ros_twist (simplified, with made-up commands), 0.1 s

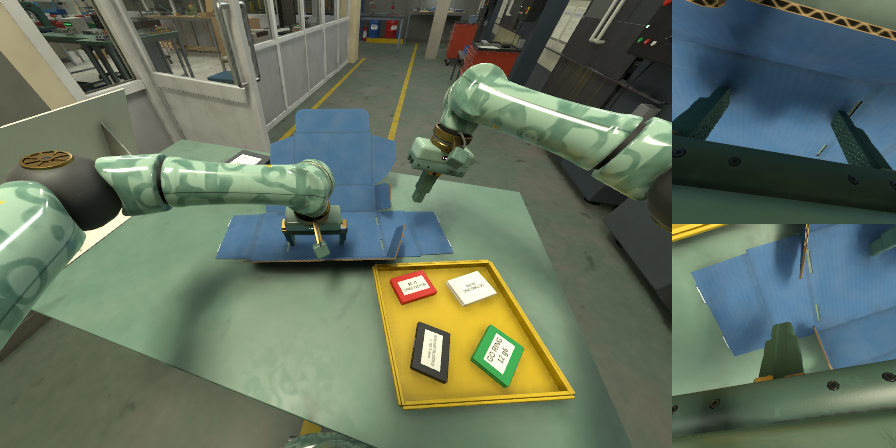R 585 -190 114, -5 20 -98, 0 98 20, 0. L 535 46 17, 26 0 -97, -2 100 0, 110. Base. Head 0 46. Camera 181 0 440, 69 0 -72, 0 -100 0

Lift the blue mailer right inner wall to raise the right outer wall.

right_twist: {linear: {x: -0.008, y: -0.215, z: -0.079}, angular: {x: -0.37, y: -0.07, z: 0.00}}
right_gripper: {position: 0.000}
left_twist: {linear: {x: 0.000, y: 0.000, z: 0.000}, angular: {x: 0.00, y: 0.00, z: 0.00}}
left_gripper: {position: 0.110}
cmd_vel: {linear: {x: 0.000, y: 0.000}, angular: {z: 0.00}}
head: {pan: 0.00, tilt: 0.00}
